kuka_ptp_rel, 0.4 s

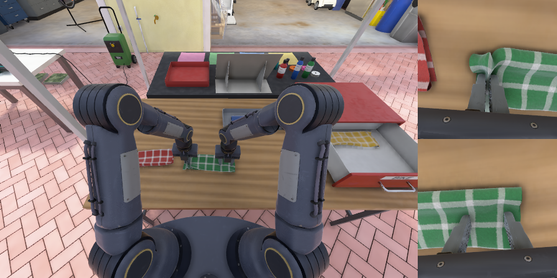R joints -22 46 -7 106 -24 37 40, 432 -86 15, 0 -1 -100, -5 -100 1, 46. L joints -24 46 -13 105 -18 36 27, 444 108 15, 0 1 -100, -4 -100 -2, 5. Torso joints 465. Base. Head 0 52. Camera 47 0 693, 62 0 -78, 0 -100 0

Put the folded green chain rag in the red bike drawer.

R: PTP_REL {A1 -0.32, A2 0.17, A3 -0.02, A4 -0.13, A5 0.04, A6 0.06, A7 0.30}
R: GRIP(35.6)
L: GRIP(0.0)
